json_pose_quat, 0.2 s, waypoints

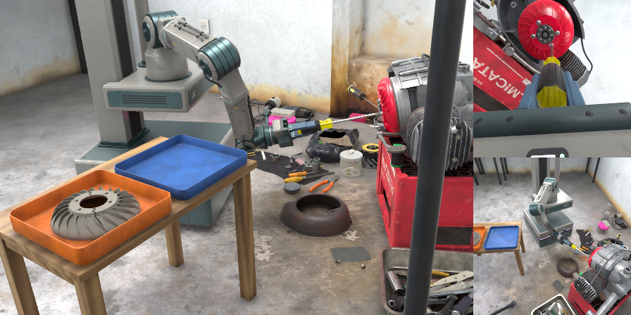R 570 -75 353, 97 13 19, -6 -63 77, 31. Base. Camera 747 -1588 952, -25 87 -42, 97 25 -6
{"arm": {"position": [0.570, -0.075, 0.353], "rotation": [0.291, 0.552, 0.317, 0.714], "gripper": 0.031}, "base": [0.000, 0.000, 0.000]}

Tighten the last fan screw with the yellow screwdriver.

{"arm": {"position": [0.571, -0.073, 0.352], "rotation": [0.290, 0.554, 0.318, 0.713], "gripper": 0.021}}
